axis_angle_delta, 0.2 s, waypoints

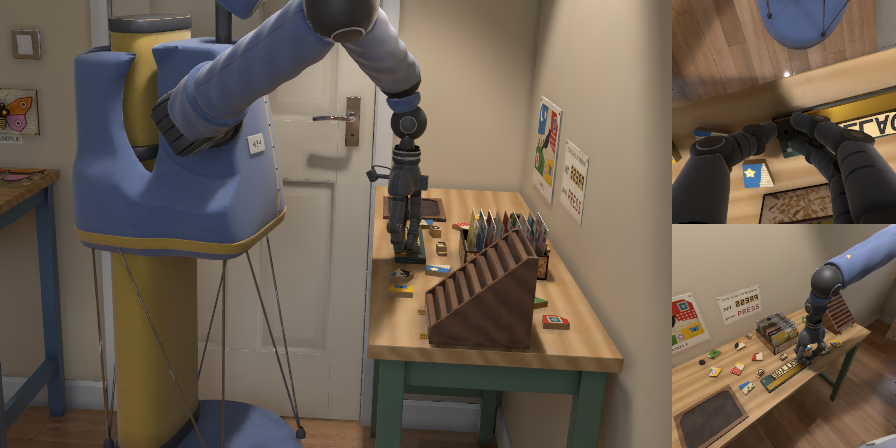R 525 -135 866, 0 0 -100, 11 99 0, 14, tips 0 -19 176, 15 17 178, -15 17 178. Base. Camera 825 -1874 1414, -24 93 -28, 97 26 3

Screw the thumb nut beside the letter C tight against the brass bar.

position: -0.1 0.0 0.1; rotation: -0.03 0.00 -1.00 24.5; gripper: 0.1; thumb: 0.0 1.0 -0.4; index: 0.0 -0.8 -0.3; middle: 0.0 -0.7 -0.3
base: 0.0 0.0 0.0
